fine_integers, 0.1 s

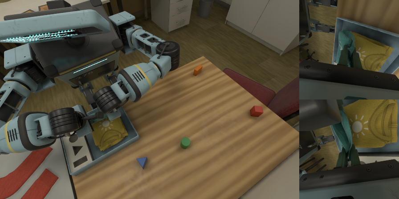R 413 -113 879, -42 17 -89, 90 -4 -43, 9. L 408 -14 877, -44 -3 -90, 90 -2 -44, 8. Base. Camera 814 -8 1456, -51 24 -83, 51 86 -6
41322,-11302,87895,-19897,-18324,2750,915,40845,-1362,87653,-19939,-19699,4898,811,0,0,0

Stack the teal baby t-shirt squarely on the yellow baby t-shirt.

42383,-11338,87067,-19646,-17999,3262,143,41906,-1397,86924,-19613,-19385,5387,41,-1,19,0
